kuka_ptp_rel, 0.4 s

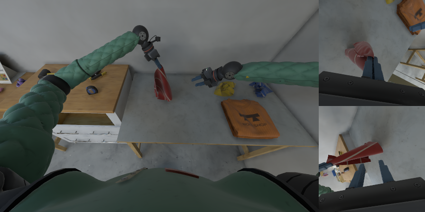R joints 105 69 -121 126 -99 27 -98, 687 -244 1084, 40 59 -70, -24 -67 -71, 36. L joints 69 33 -64 102 90 -81 2, 781 -10 1139, -4 -48 -88, -87 -41 27, 2. Torso joints 802. Base. Head 0 53. Camera 150 -12 1552, 59 1 -80, 0 -100 -1

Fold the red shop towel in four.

R: PTP_REL {A1 -0.17, A2 0.11, A3 -0.12, A4 -0.55, A5 1.23, A6 -0.33, A7 -1.40}
L: PTP_REL {A1 0.00, A2 -0.48, A3 -0.19, A4 -0.53, A5 -0.33, A6 0.17, A7 -0.14}
L: GRIP(0.0)
SET_base({forward -86.3, left 46.8, turn_left 5.28})
